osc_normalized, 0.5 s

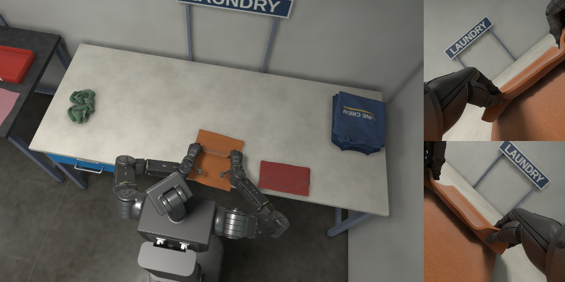R 533 -165 840, 49 9 -87, 85 15 50, 0, tips 15 33 106, 19 47 107, 4 44 107, -11 38 103, -23 40 92. L 538 16 848, 60 -15 -78, -78 12 -62, 0, tips 12 -31 106, 19 -42 105, 3 -41 107, -11 -38 102, -23 -40 92. Base. Camera -220 -154 2467, 45 6 -89, 18 -98 2

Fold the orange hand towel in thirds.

[0.062, -0.004, 0.070, 0.001, 0.021, -0.028, 0.99, 0.000, 0.000, 0.000, 0.000, 0.000, 0.000, 0.000, 0.000, 0.000, 0.000, 0.000, 0.000, 0.000, 0.000, 0.000, 0.094, 0.008, 0.051, 0.036, 0.082, -0.028, 1.00, 0.000, 0.000, 0.000, 0.000, 0.000, 0.000, 0.000, 0.000, 0.000, 0.000, 0.000, 0.000, 0.000, 0.000, 0.000, 0.000, 0.000, 0.000]
